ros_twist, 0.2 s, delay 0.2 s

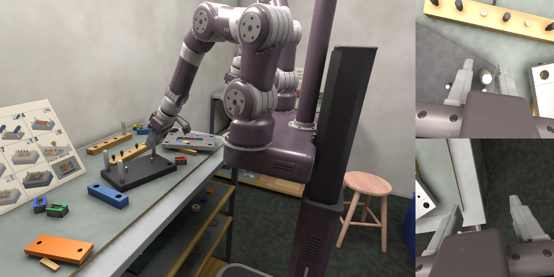R 336 -373 197, 30 1 -96, 1 -100 -1, 70. L 456 74 93, 50 1 -87, 2 -100 0, 34. Base. Camera -111 785 462, 40 -84 -36, -90 -44 3

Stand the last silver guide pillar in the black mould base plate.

right_twist: {linear: {x: 0.000, y: 0.000, z: 0.000}, angular: {x: 0.00, y: 0.00, z: 0.00}}
right_gripper: {position: 0.070}
left_twist: {linear: {x: 0.005, y: -0.003, z: 0.092}, angular: {x: 0.00, y: 0.00, z: 0.00}}
left_gripper: {position: 0.034}
cmd_vel: {linear: {x: 0.000, y: 0.000}, angular: {z: 0.00}}
